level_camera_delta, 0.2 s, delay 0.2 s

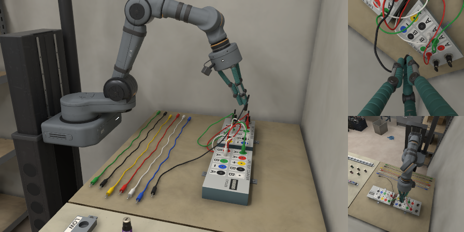R 246 340 1027, 43 90 -7, -85 43 32, 8. Base. Camera 1340, 0 36 93, 100 -1 0

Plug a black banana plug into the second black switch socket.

R505518489490492494492
